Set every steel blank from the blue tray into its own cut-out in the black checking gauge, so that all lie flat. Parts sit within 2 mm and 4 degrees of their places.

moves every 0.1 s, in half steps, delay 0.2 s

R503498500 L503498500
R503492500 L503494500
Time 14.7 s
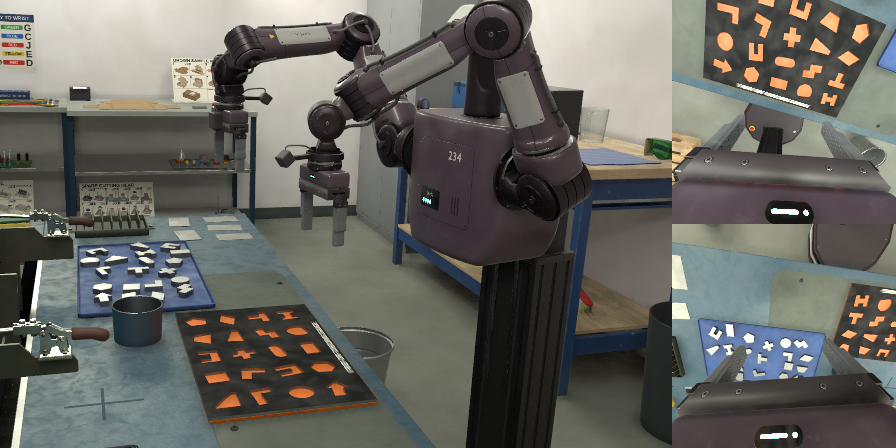C515 R442586691500600500550500414110e513511717 L498601600500600500450500586110e565500565

R503480500e497482498 L503480500e496484502
R504464498e496466499 L503464500e496466502
R504452498e497456498 L503452500e499458502
R503448500e498456493 L504450498e500458503
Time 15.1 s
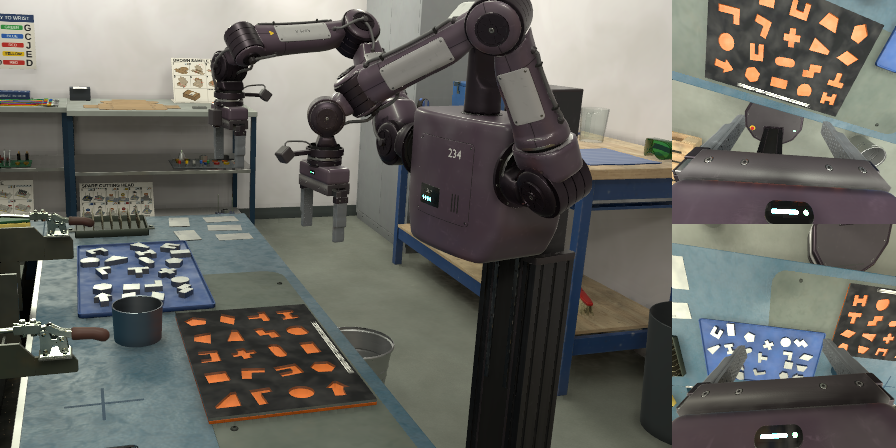C515 R442582691500600500550500414110e513507716 L497596600500600500450500586110e565496565

R503452500e496458495 L504454498e499460502
R503458500e497460498 L503458500e496462502
R503464500e494462501 L503464500e493464502
R503476500e492468504 L503476500e489468502
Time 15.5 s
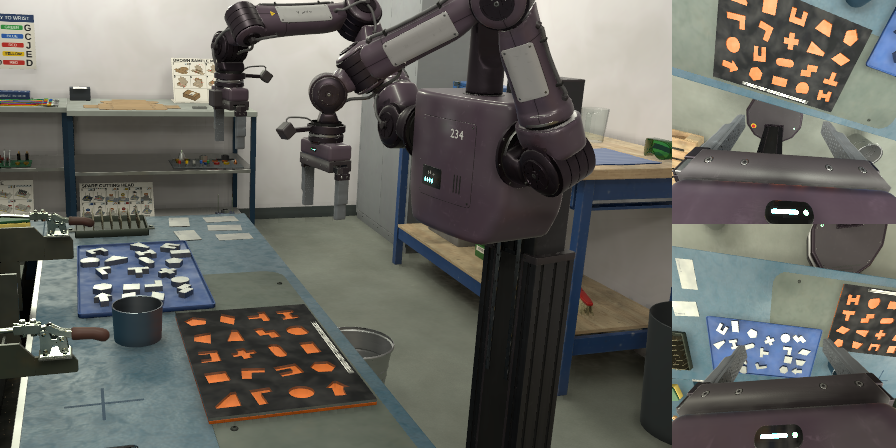C515 R442572691500600500550500414110e514497716 L498586600500600500450500586110e566487565

hold
hold
hold
hold
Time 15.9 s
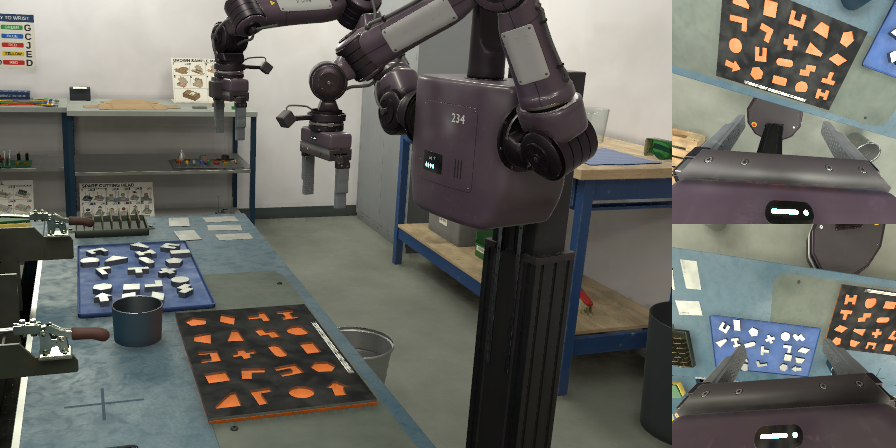C515 R442569691500600500550500414110e513493717 L498583600501600500450500586110e565482565

hold
B499499502
B497494509
B494485521
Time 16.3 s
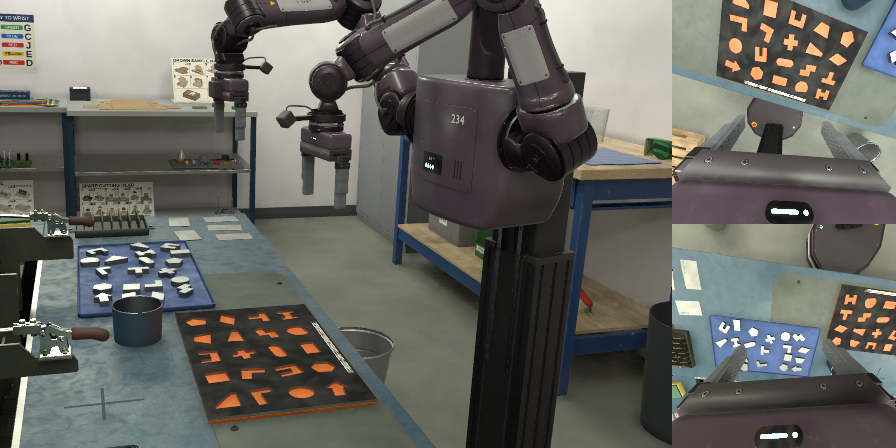C515 R442569691500600500550500414110e513493717 L498583600500600500450500586110e565482565

R503498502 B490476534
B486469545
B483463554
B482457563
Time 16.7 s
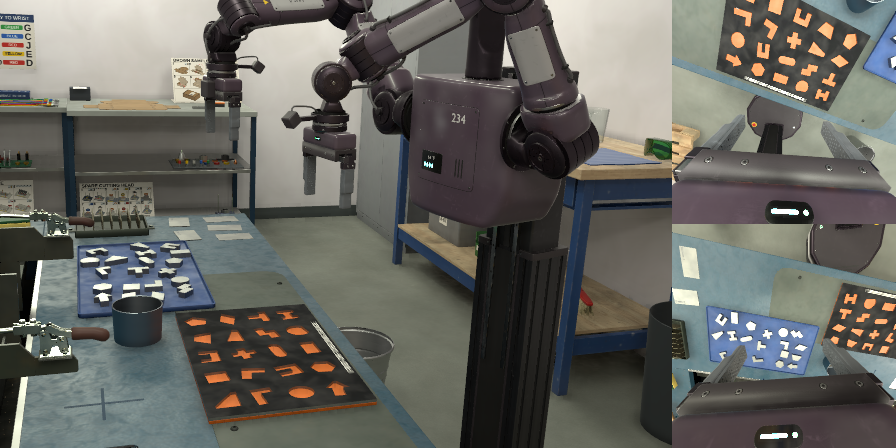C515 R437569687500600500557500418110e508493719 L500583601500600500443500582110e568482571

B481452569
B480449573
B479448575
B479449574
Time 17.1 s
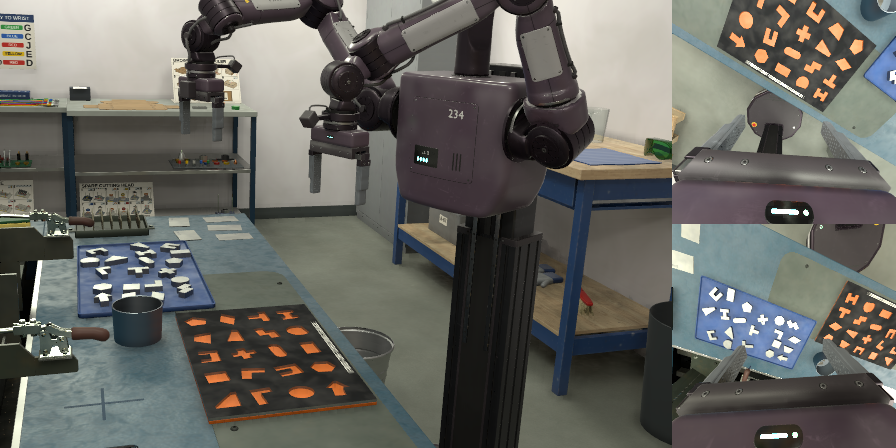C515 R424569677500600500574500433110e484493723 L505583607500600500426500567110e579482594

B480450572
B481454567
B483458561
B485464552
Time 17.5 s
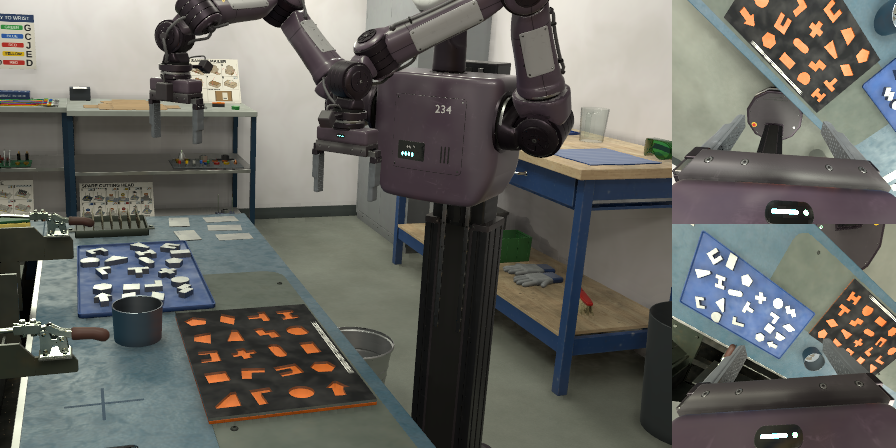C515 R414569664500600500587500451110e463493722 L508583614500600500413500549110e584482617

B488471542
B490479531
B494488519
B498496507
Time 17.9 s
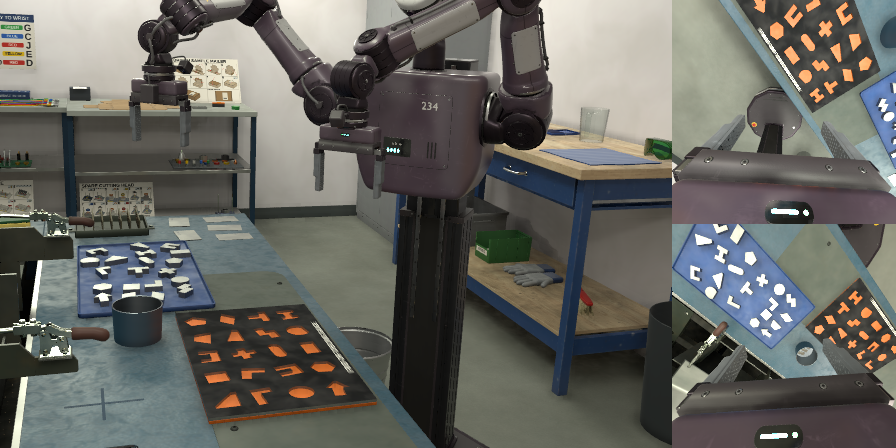C515 R409569655500600500593500463110e450493719 L509583618501600500407500537110e584482632

hold
hold
hold
hold
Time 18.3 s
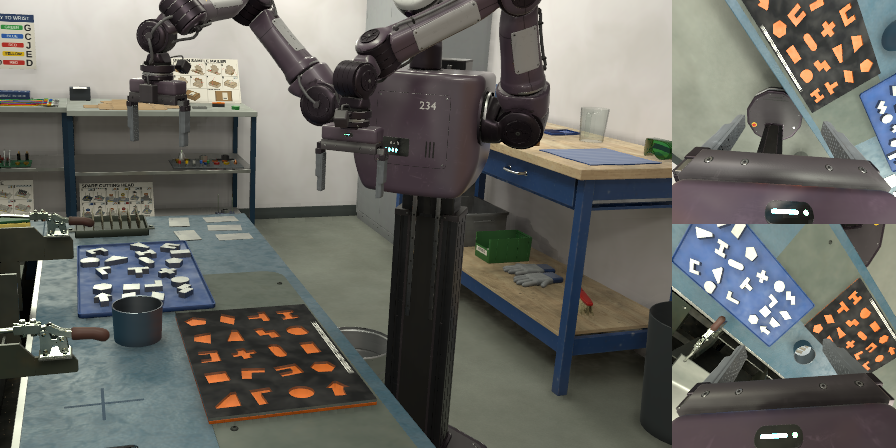C515 R410569654500600500593500464110e449493719 L510583618500600500407500536110e585482633

L502498504
L510496497500498500500
L526494484498492499500
L547492473498486499500
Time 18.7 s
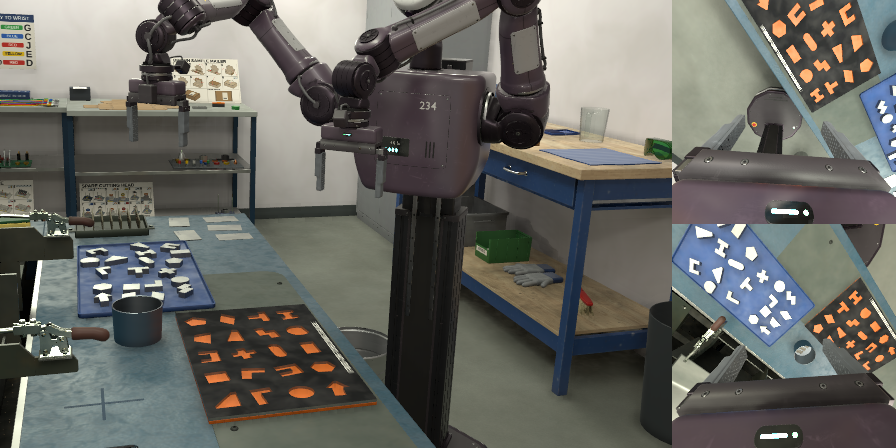C515 R409569654500600500593500464110e449493719 L510583618501600500406501535110e585482633

L567488462498480496500e545498486
L587488459498474496500e559500481
L604490459499468494500e570500482
L619494466500464493500e579504486
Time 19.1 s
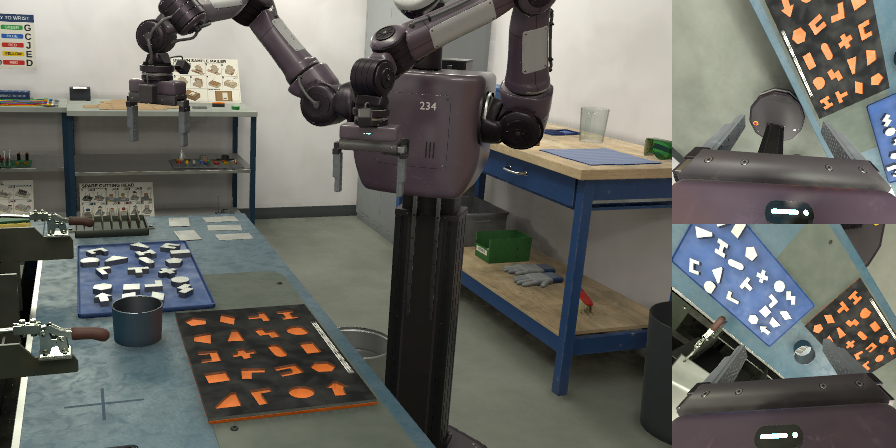C515 R410569654500600500593500464110e449493719 L521581611503600499403503524110e591481632

L629500475503464490500e585510488
L634506489505464489500e590516489
L631512504508466489500e589522490
L626516518510468490500e585528492
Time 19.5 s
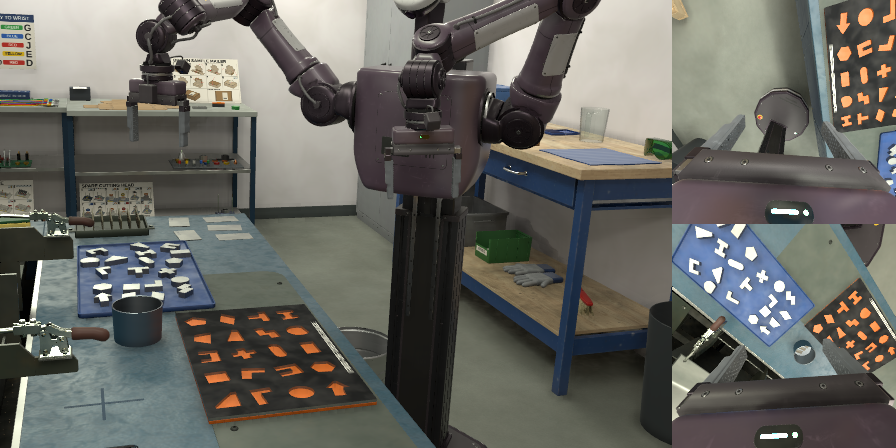C515 R410569654500600500593500464110e449493719 L548581605508600502400508497110e610483629

L613520528511472488500e579534493
L600522536511476488500e570536496
L584520537511480491500e558534498
L566516536510486493500e547530497
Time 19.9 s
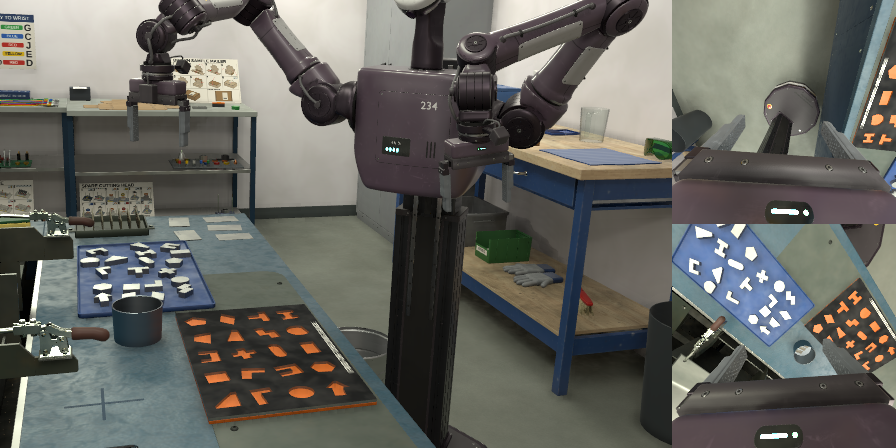C515 R410569654500600500593500464110e449493719 L573585609513598512404516476110e631489628

L549514531508490493500e532524496
L532510521505494496500
L516504512502496497500
hold
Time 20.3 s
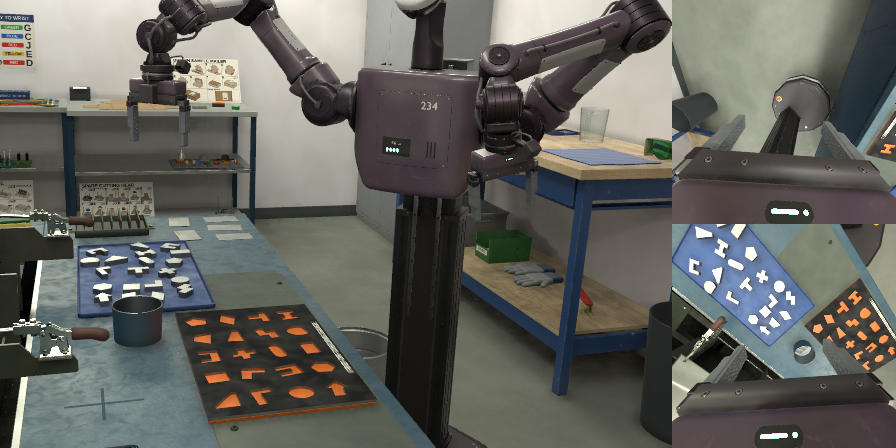C515 R410569654500600500593500464110e449493719 L586589616516597520408522467110e643496628

hold
hold
hold
hold
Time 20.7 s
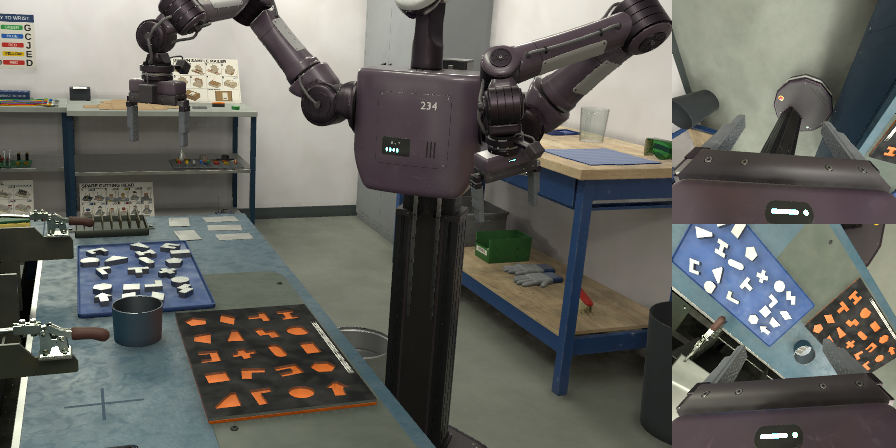C515 R409569654500600500593500464110e449493719 L587589617517596521409523466110e644497628

hold
L504500501
hold
L503498502
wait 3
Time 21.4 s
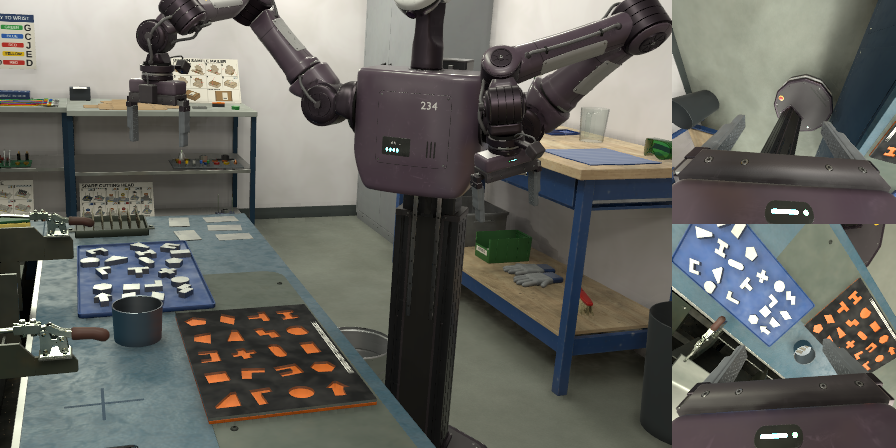C515 R410569654500600500593500464110e449493719 L587589617517596521409523466110e644497628

R500498503
R495500511499498502500
R485500524499496504500
R477502538499496504500
R470506548500496507500
R465510558500492507500
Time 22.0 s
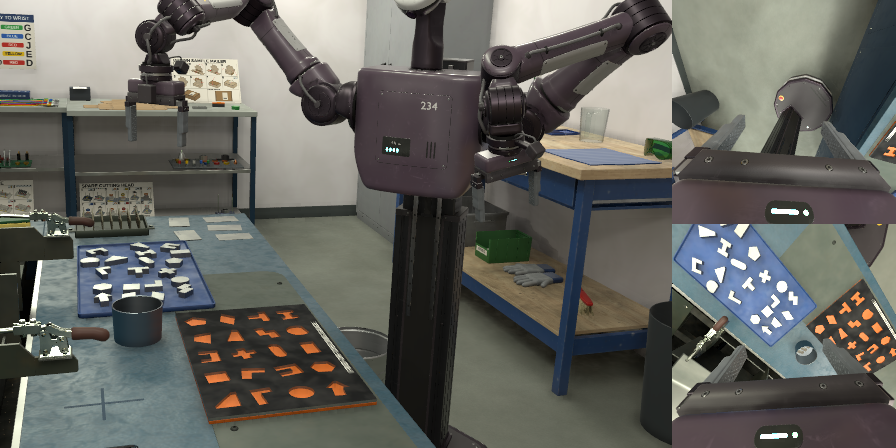C515 R408569656499600500594501466110e449494721 L587589617517596521409523466110e644497628

R462516569500490507500
R462522579501490508500
R465530586501488508500
R470538589501484506500e506530554
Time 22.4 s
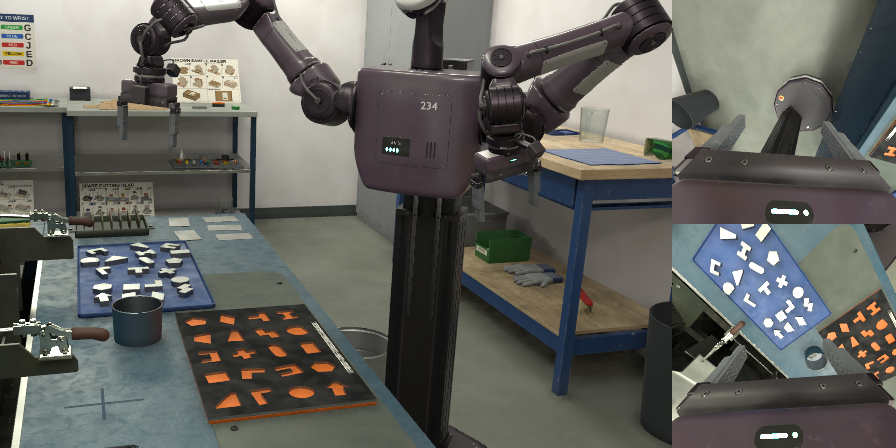C515 R399572669494600499596505471110e450496729 L587589617517596521409523466110e644497628

R476548591502482504500e502538556
R482560589505480504500e501542553
R492570583506478502500e502546551
R502576576504476501500e502550548
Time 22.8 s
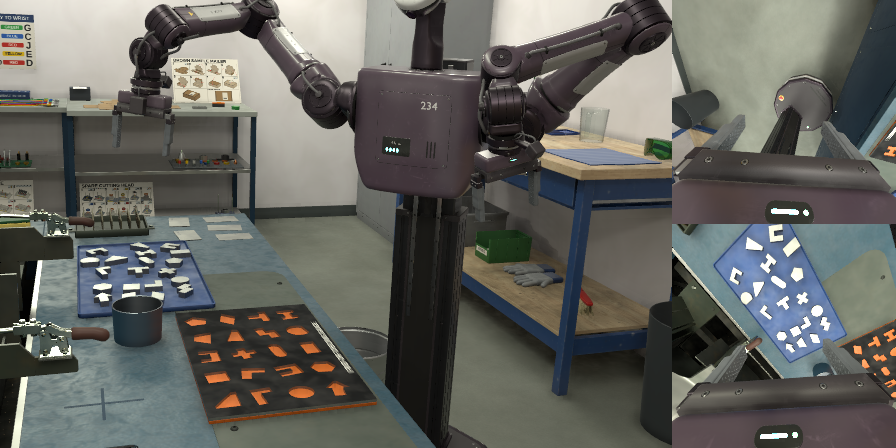C515 R392581688490600498598509482110e452502741 L587589617517596521409523466110e644497628

R512582565504474498500e503552544
R520586554504472495500e500554537
R525586543504470495500e498556533
R529584531504470495500e497554528
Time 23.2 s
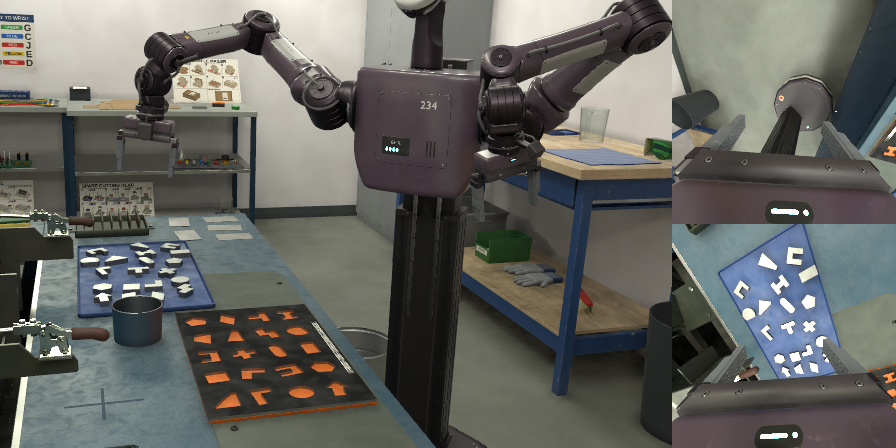C515 R391601706491600500600509504110e452516754 L587589617517596521409523466110e644497628

R532582521502470494500e498552523
R533574512502470494500e497552520
R535566506501472496500e498548516
R533558502501474496500e497540510
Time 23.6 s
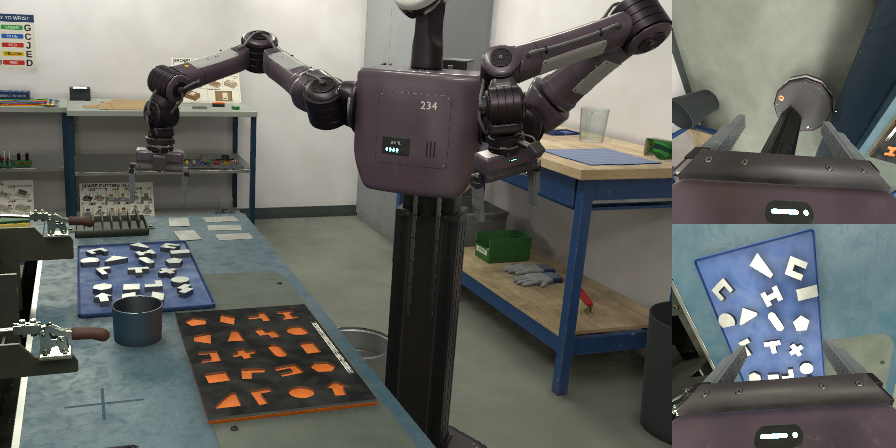C515 R397620712496600500596504527110e452528760 L587589617517596521409523466110e644497628

R528548498501476496500e495534506
R525538496500480497500e498530506
R521528495501486498500e498522503
R515518496501490498500e496512499
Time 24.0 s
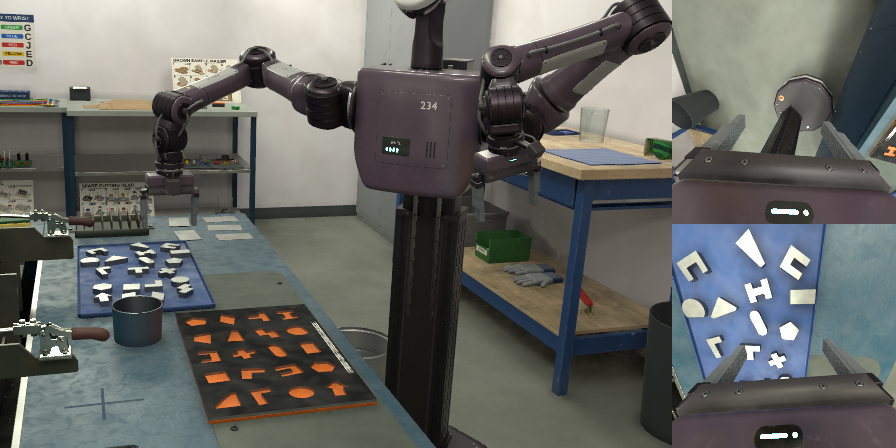C515 R403631712499600500590501544110e452535761 L587589617517596521409523466110e644497628

R508508499e499506502
hold
hold
hold
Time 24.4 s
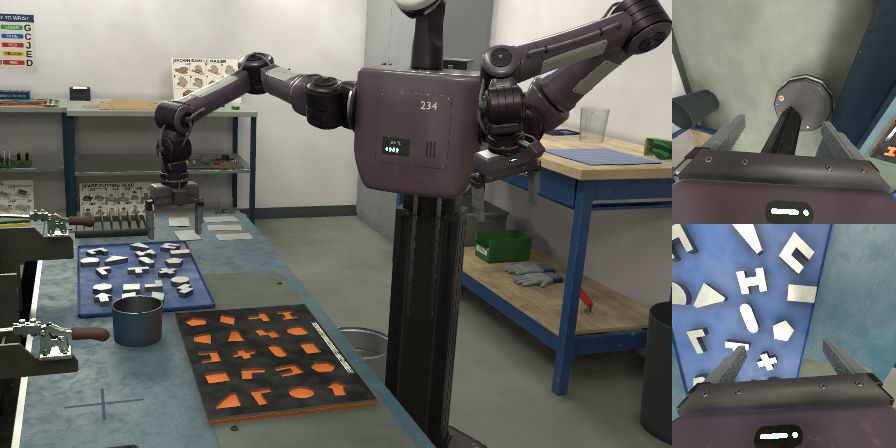C515 R406636711500600500586500551110e451538762 L587589617517596521409523466110e644497628

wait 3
R504496501
hold
hold
R503512502500498500472
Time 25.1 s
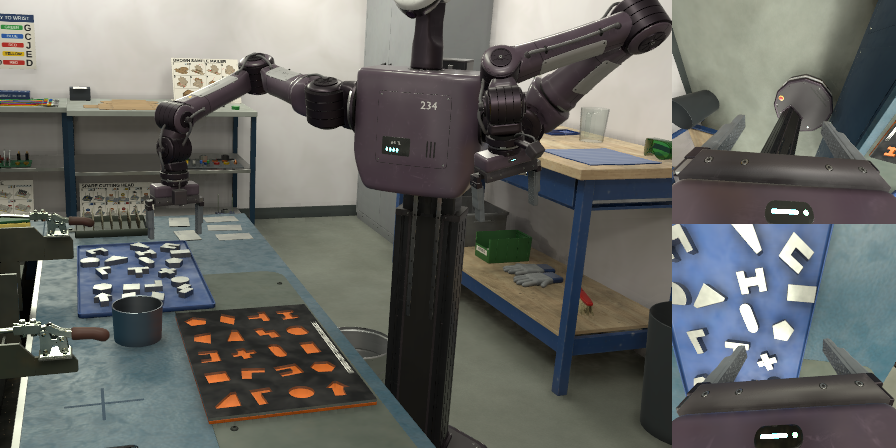C515 R406635711500600500586500551110e451538762 L587589617517596521409523466110e644497628

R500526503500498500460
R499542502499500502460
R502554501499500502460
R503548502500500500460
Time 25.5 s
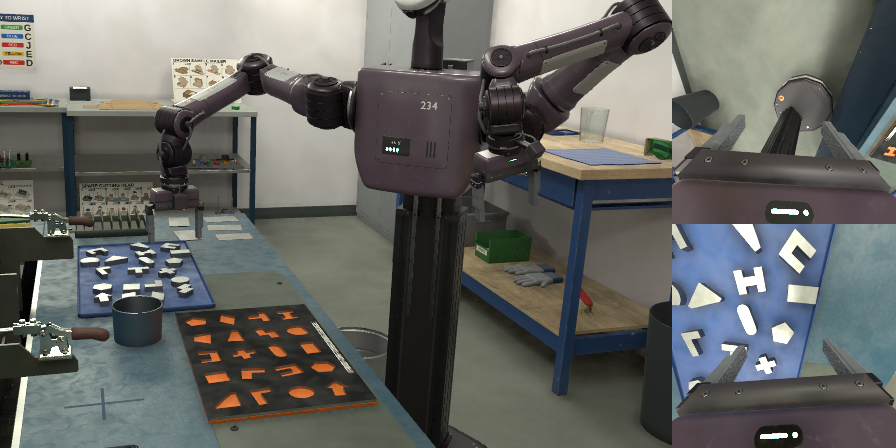C515 R406640712500600500586500552104e450538761 L587589617517596521409523466110e644497628

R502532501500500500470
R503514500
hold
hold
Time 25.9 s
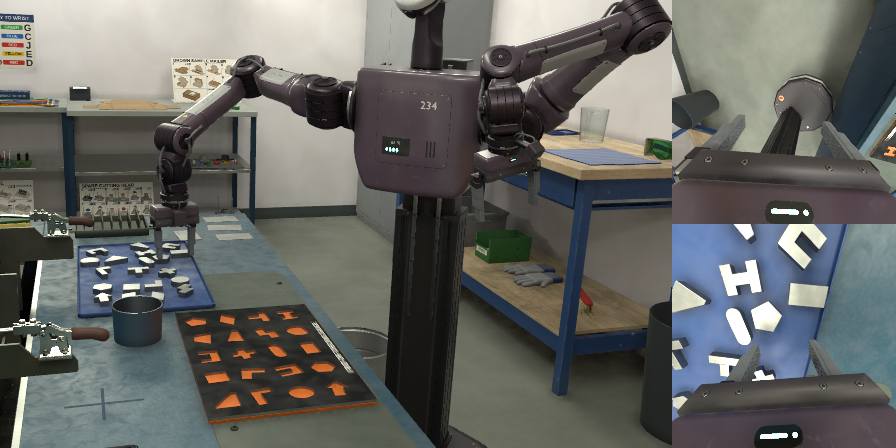C515 R406649712500600500586499552070e447540759 L587589617517596521409523466110e644497628

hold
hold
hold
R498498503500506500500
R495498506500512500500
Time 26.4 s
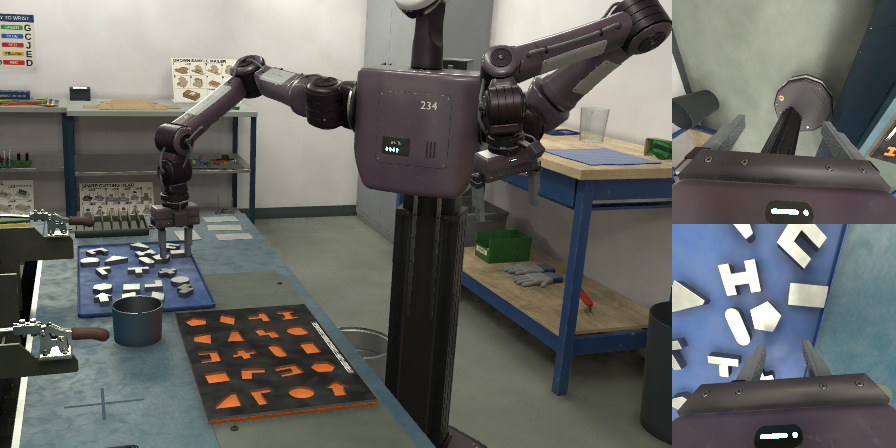C515 R406649712500600500586500552052e447540759 L587589617517596521409523466110e644497628

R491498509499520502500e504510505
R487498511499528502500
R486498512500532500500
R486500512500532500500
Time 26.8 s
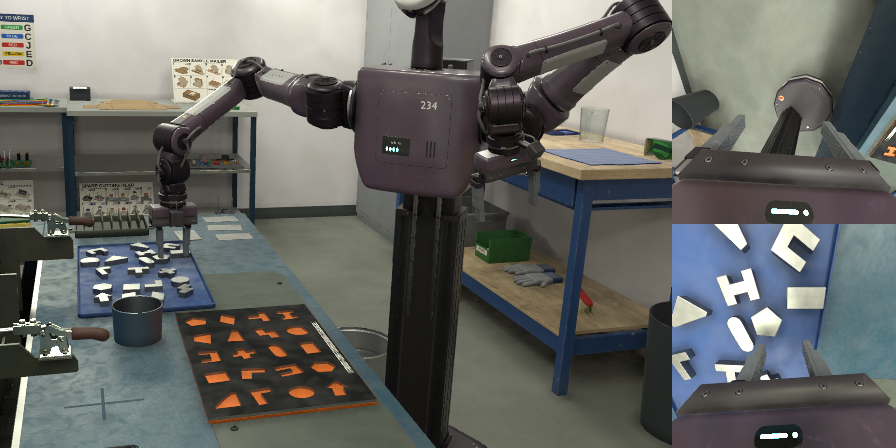C515 R404649713500600500592500538052e448541759 L587589617517596521409523466110e644497628

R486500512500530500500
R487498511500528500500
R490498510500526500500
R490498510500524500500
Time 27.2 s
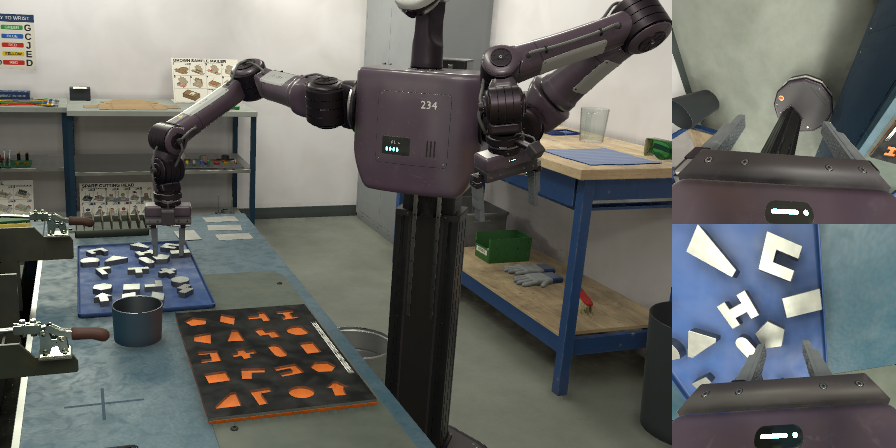C515 R401650715500600500598500518052e447542759 L587589617517596521409523466110e644497628

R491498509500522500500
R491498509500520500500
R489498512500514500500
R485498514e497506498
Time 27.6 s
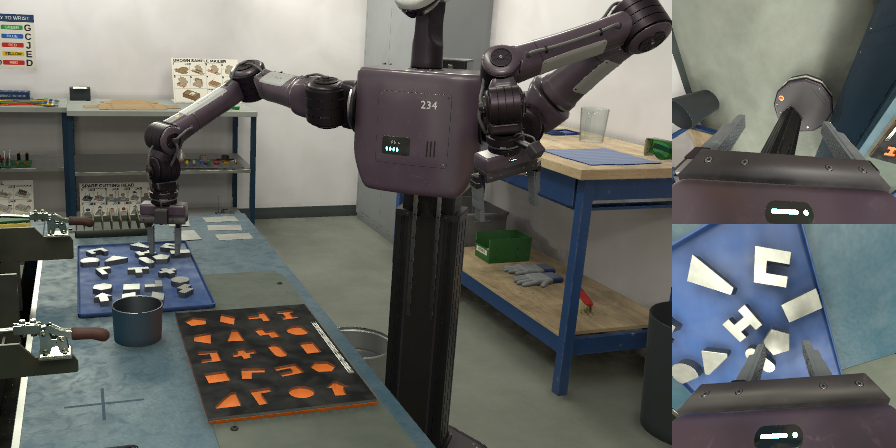C515 R398649717500600500600500500052e447543759 L587589617517596521409523466110e644497628

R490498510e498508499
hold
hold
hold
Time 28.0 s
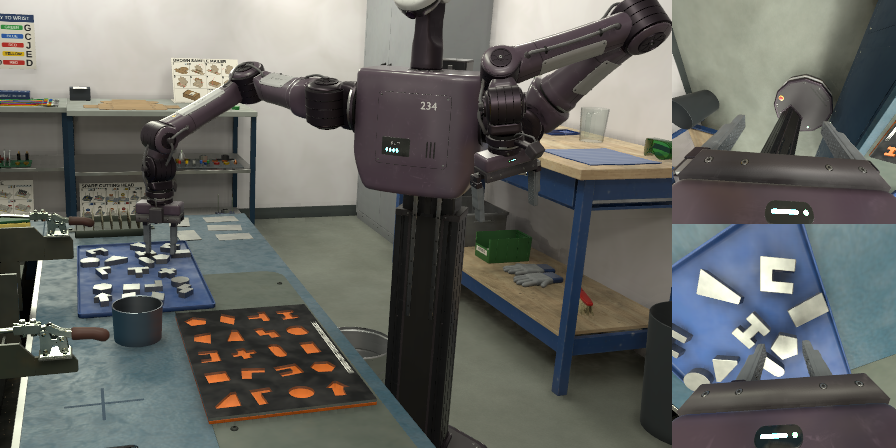C515 R395649719500600500600499496052e446544759 L587589617517596521409523466110e644497628

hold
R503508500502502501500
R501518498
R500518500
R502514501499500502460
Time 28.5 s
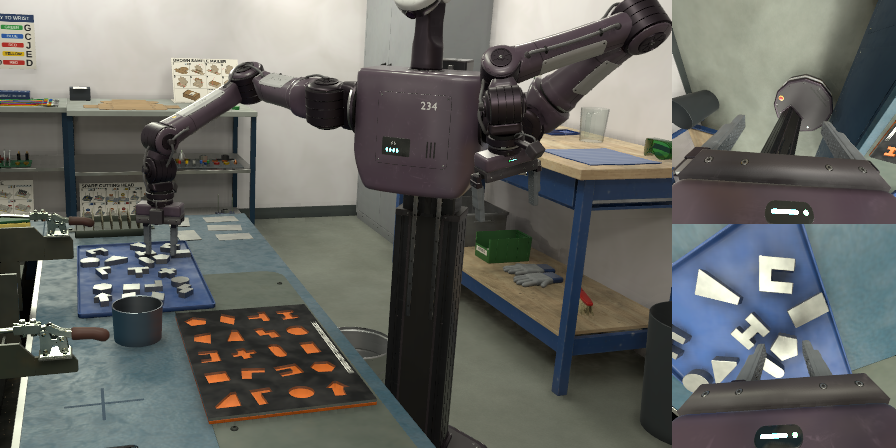C515 R395652719500600501600500495052e446544758 L587589617517596521409523466110e644497628

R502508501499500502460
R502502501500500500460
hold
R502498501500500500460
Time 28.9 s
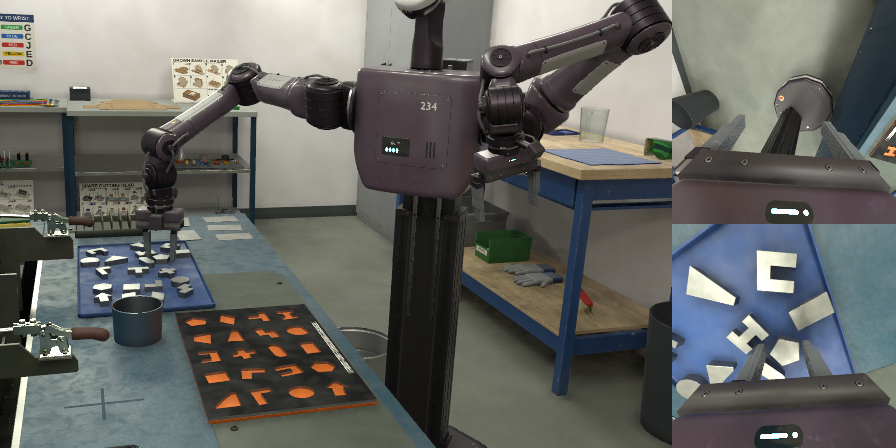C515 R395654719500600500600500495052e445544757 L587589617517596521409523466110e644497628

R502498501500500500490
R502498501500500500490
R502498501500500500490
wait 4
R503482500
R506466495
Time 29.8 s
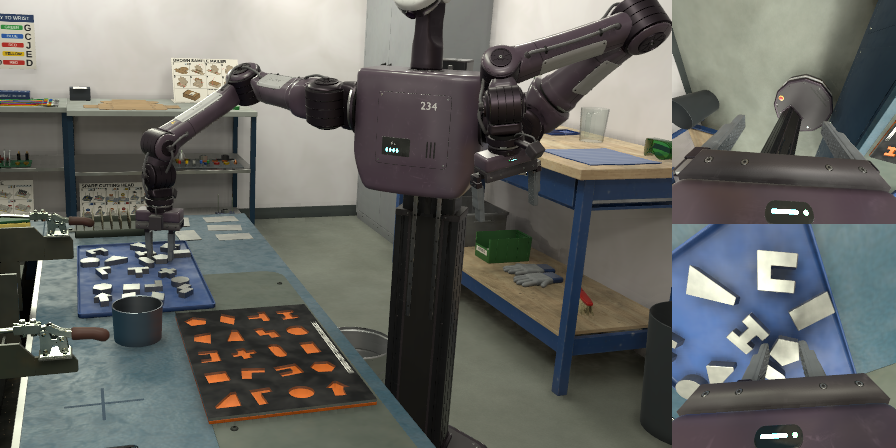C515 R395654719500600500600500495042e445545757 L587589617517596521409523466110e644497628

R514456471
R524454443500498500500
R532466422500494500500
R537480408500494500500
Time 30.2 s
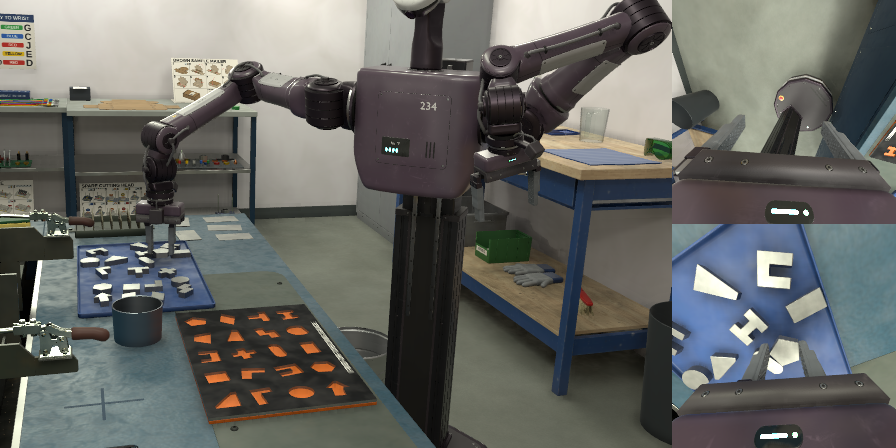C515 R396648716500600500600500495042e446543758 L587589617517596521409523466110e644497628

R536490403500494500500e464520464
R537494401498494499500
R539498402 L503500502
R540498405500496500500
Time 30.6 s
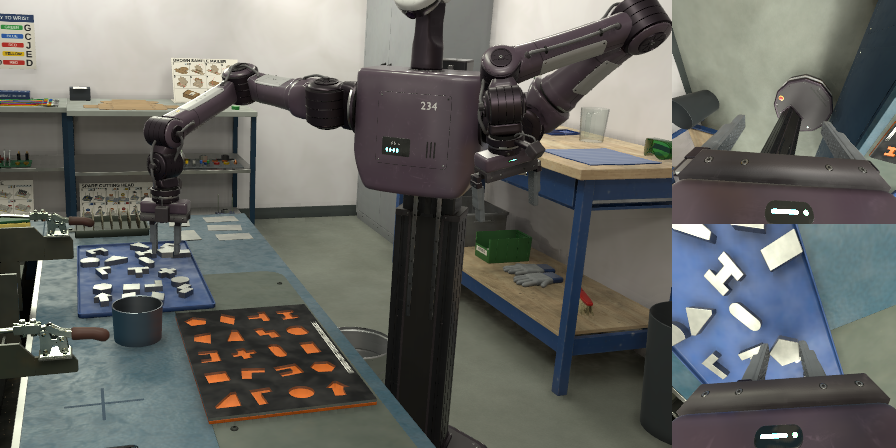C515 R404643697500600501600500499042e441545753 L587589617517596521409523466110e644497628

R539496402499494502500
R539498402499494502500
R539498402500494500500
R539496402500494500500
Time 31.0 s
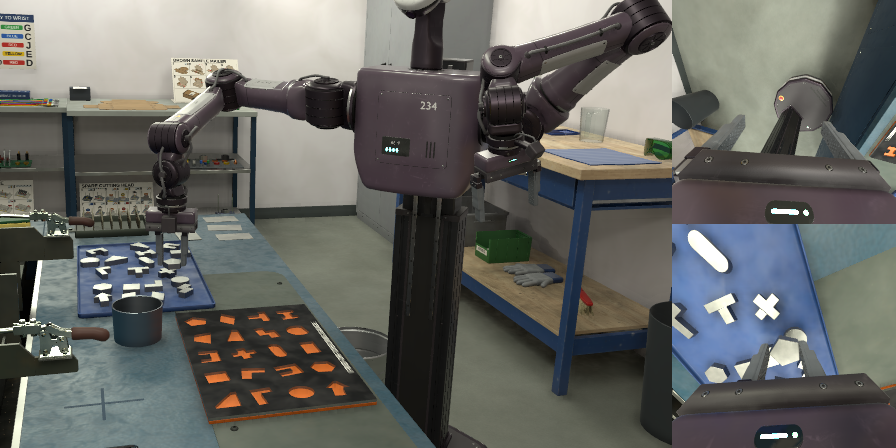C515 R413643672500600500600500503042e430548737 L587589617517596521409523466110e644497628

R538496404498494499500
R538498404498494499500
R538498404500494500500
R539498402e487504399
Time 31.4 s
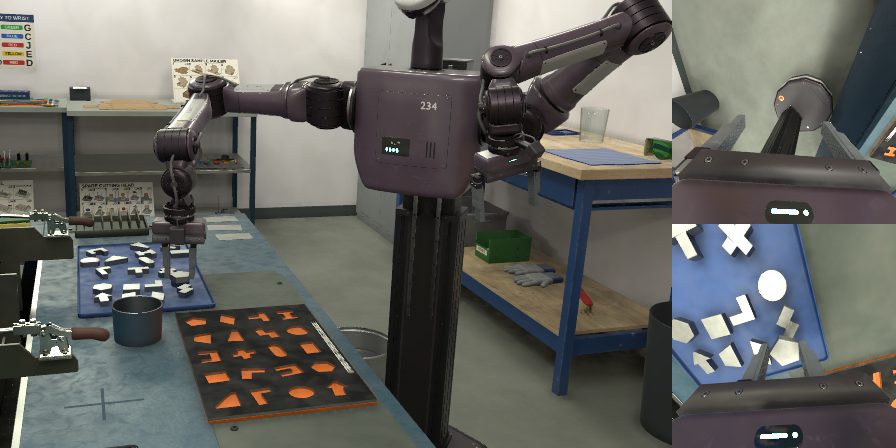C515 R422643651500600500600500508042e424552718 L587589617517596521409523466110e644497628

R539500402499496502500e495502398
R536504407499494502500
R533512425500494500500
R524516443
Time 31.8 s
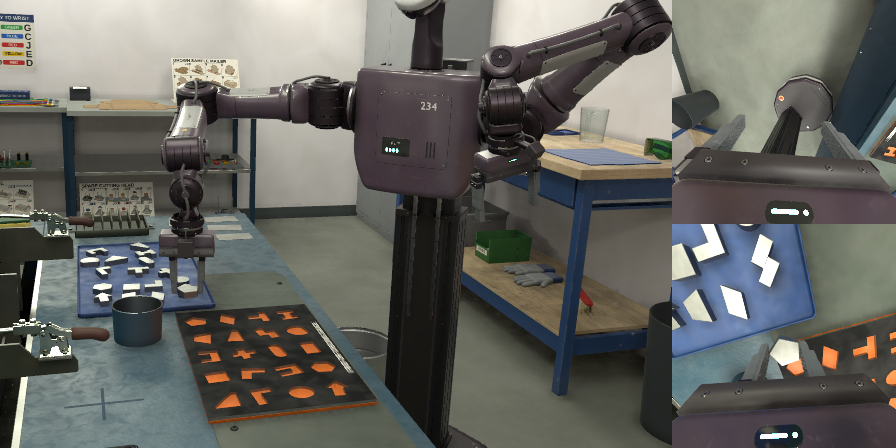C515 R430644629500600500599500512042e423553696 L587589617517596521409523466110e644497628

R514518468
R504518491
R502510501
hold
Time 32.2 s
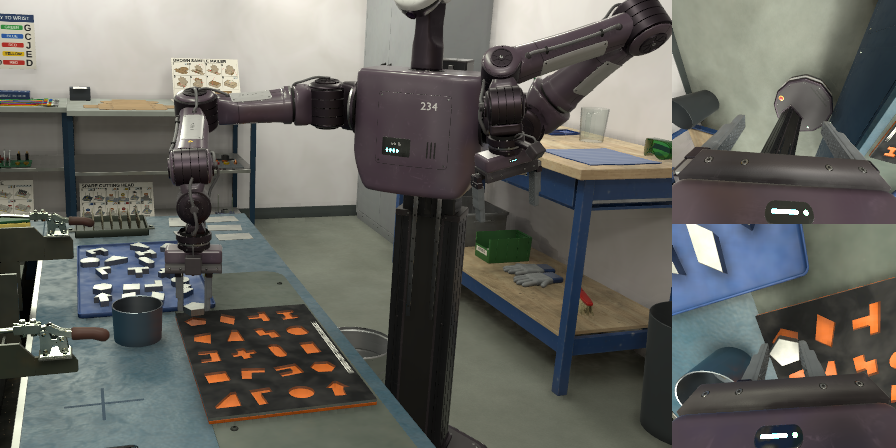C515 R434648618500600500599500514042e424555687 L588589617517596521409523466110e645497629

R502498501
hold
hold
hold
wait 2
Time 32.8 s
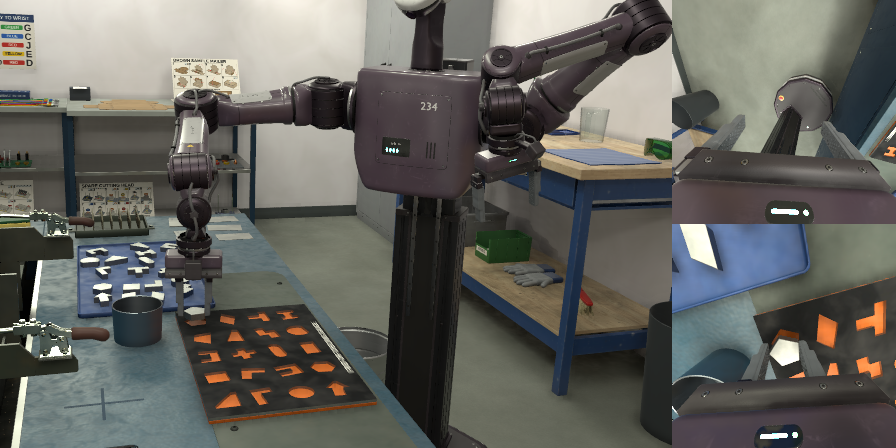C515 R434649618500600500599500514042e424556687 L588589617517596521409523466110e645497629

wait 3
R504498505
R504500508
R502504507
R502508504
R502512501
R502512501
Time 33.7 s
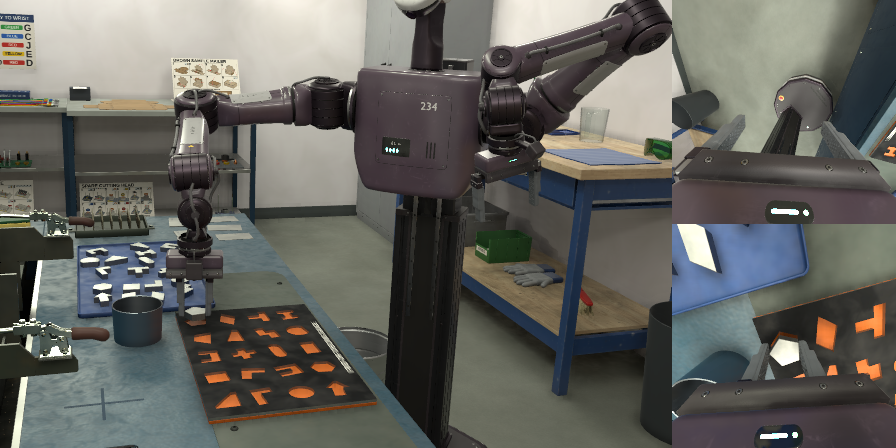C515 R435650619500600500599500514042e424556688 L588589617517596521409523466110e645497629

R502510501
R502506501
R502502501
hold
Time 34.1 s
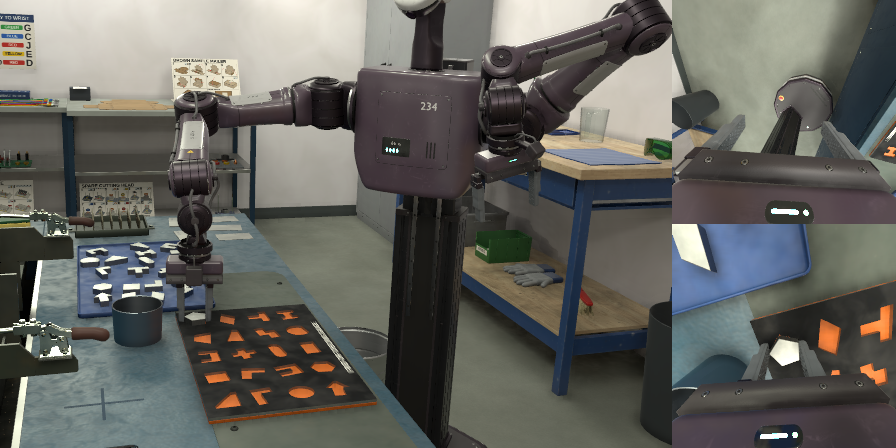C515 R435653619500600500599500514042e424557687 L588589617517596521409523466110e645497629

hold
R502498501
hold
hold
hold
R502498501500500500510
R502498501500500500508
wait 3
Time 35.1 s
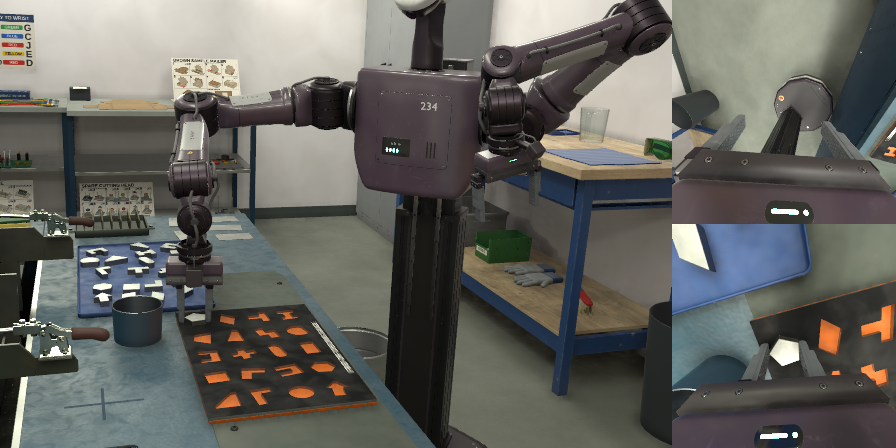C515 R435653619500600500599500514042e424557687 L588589617517596521409523466110e644497628

hold
hold
hold
hold
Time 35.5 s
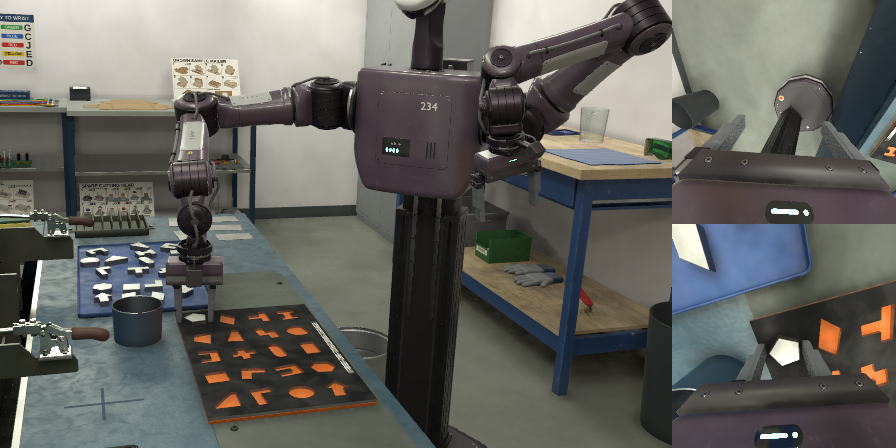C515 R435653619500600500599500514052e424557687 L588589617517596521409523466110e644497628

hold
hold
R502484501
R499470504
R484460515500498500497
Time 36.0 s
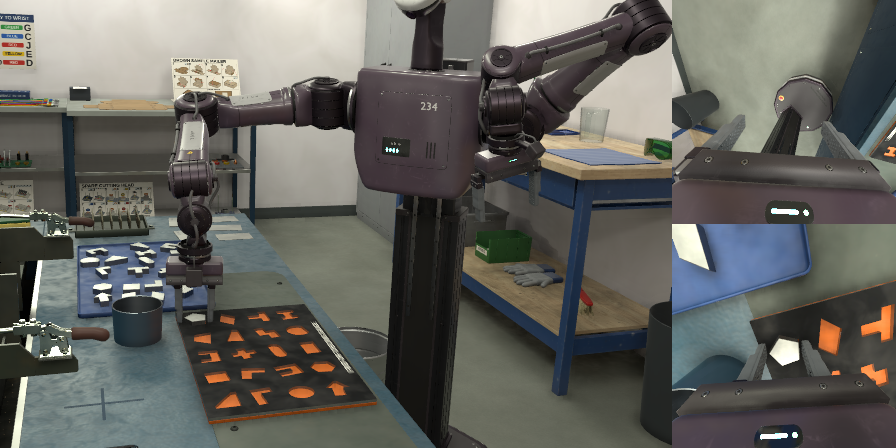C515 R435653619500600500599500514050e424557687 L588589617517596521409523466110e644497628

R466460527500496500500
R448468537500496500500
R438482544500496500500
R428490551500494500493
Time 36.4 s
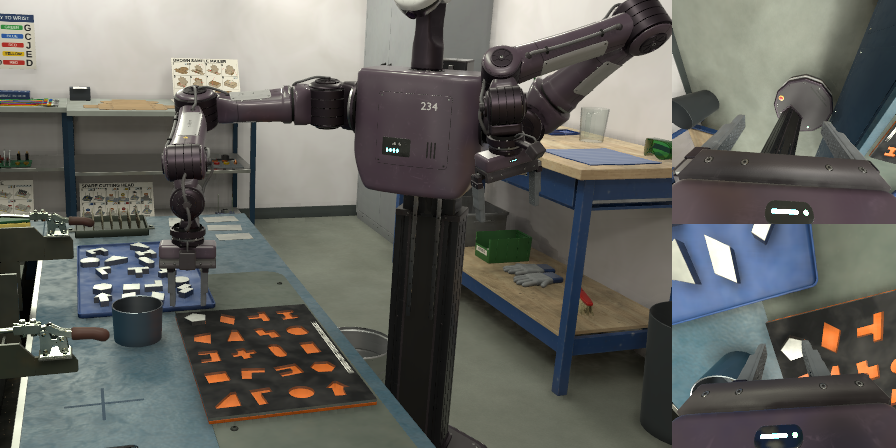C515 R429645623500600500599500516050e423554692 L588589617517596521409523466110e645497629

R419494557500492500492
R414498561500492500500
R415502562500494500500
R422508557500494503500
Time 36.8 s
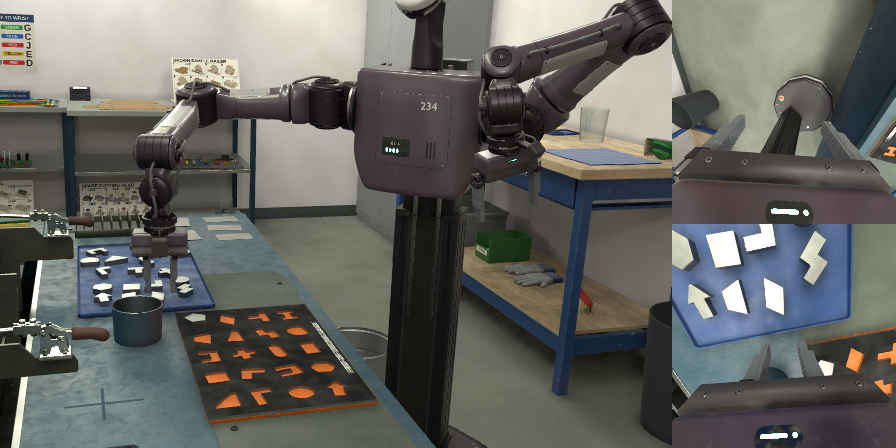C515 R412643634500600500598500520039e422553702 L587589617517596521409523466110e644497628

R432514549500494503500
R456522533
R482524514500498500500
R498516503
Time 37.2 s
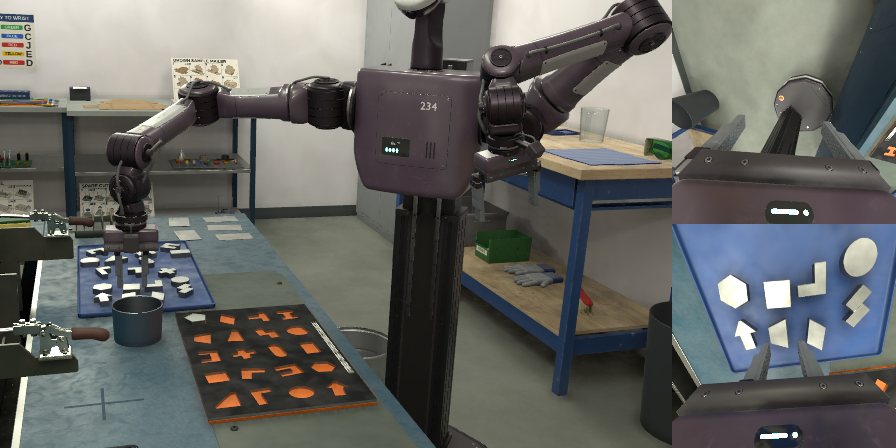C515 R394647646500600500597500525039e422553709 L587589617517596521409523466110e644497628

hold
hold
R502496501
hold
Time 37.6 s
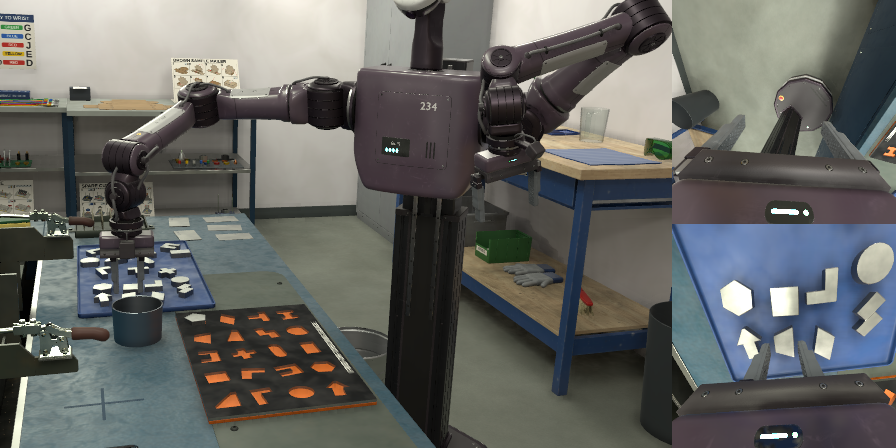C515 R394649646500600500597500525039e422554709 L588589617517596521409523466110e644497628

hold
R502508501
R502518501e500498490
R503518502
R502512501499500502461
